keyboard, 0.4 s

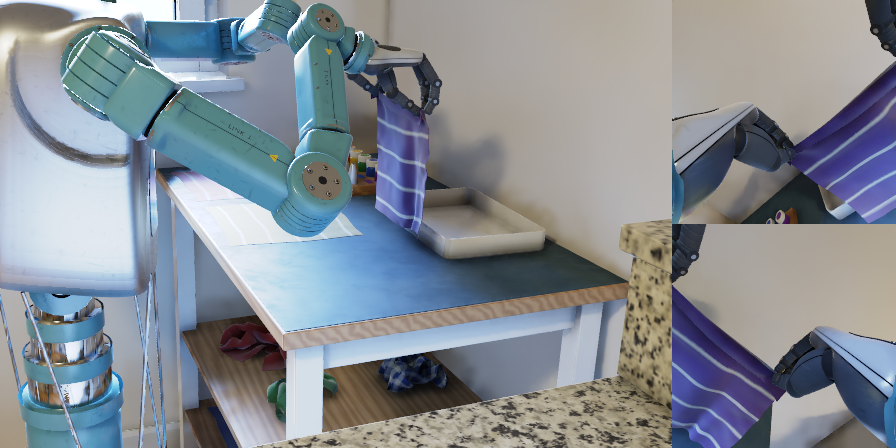R 142 244 1380, 44 88 15, 84 -47 28, 0, tips 16 42 122, 19 57 125, 4 55 124. L 79 244 1570, 44 89 15, -84 46 -28, 0, tips 16 -44 122, 19 -55 125, 4 -51 123. Base. Camera 508, 1 31 95, 100 -2 0

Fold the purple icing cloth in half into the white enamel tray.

-
